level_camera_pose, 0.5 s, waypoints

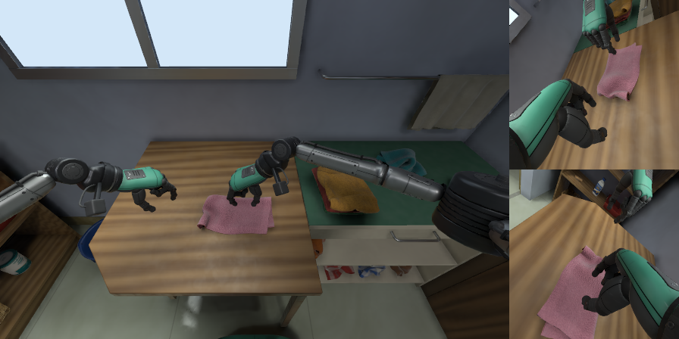R -30 491 356, 0 100 0, -100 0 2, 24, tips 15 20 124, 15 75 125, 6 43 74, -10 40 66, -21 39 60. L -255 461 337, 6 100 6, -79 8 -60, 27, tips 15 -18 124, 15 -76 125, 6 -44 74, -10 -40 66, -22 -39 59. Base. Head 0 41. Camera 1375, 0 70 71, 100 0 0
R492623339500600500400500502024t500500500i500500500m500500500r500500500l500500500 L436615334506600506421508440027t500500500i500500500m500500500r500500500l500500500 B500500500 E500500

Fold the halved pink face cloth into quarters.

R498626335500600500400500501015t501509499i501489499m500501498r500501498l501500499 L446621335503600502406503465028i500499500m500500499r500500499
